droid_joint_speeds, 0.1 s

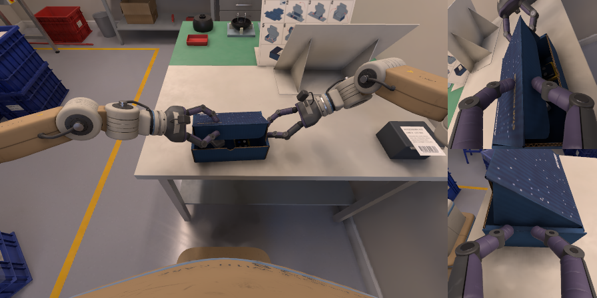R joints 79 30 -92 51 -54 48 118, 494 -147 889, -4 82 -57, 100 5 0, 23, tips 0 -20 146, 0 19 147. L joints 65 40 -80 104 -24 -4 120, 461 24 939, 33 -84 -43, -83 -5 -55, 20, tips 0 20 143, 0 -17 143. Torso joints 481. Base. Head 0 54. Camera 96 -1 1340, 58 0 -82, 0 -100 0

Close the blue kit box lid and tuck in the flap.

[0.00, 0.00, 0.00, -0.01, 0.00, 0.00, 0.00, 0.74, 0.000, 0.000, 0.000, 0.000, 0.000, 0.000, -0.17, 0.04, -0.06, 0.18, 0.31, -0.39, -0.49, 0.97, 0.000, 0.030, 0.040, 0.000, -0.054, 0.040, 0.000, 0.000, 0.000, 0.00, 0.00, 0.00]
